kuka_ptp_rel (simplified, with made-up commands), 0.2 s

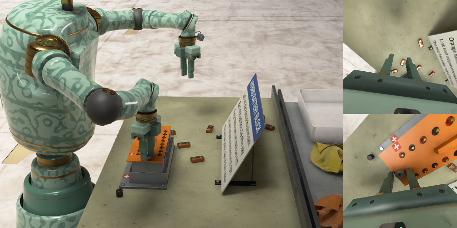R joints 88 49 -101 129 99 -95 133, 372 -182 109, 0 0 -100, 37 93 0, 35. L joints 81 65 -68 112 124 -118 -54, 463 331 213, 0 0 -100, 66 -75 0, 35. Torso joints 259. Base. Camera 616 -1701 875, -10 92 -38, 99 10 -2

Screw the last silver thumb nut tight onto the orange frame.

R: PTP_REL {A1 0.56, A2 0.54, A3 0.21, A4 0.12, A5 0.78, A6 -0.20, A7 -0.49}
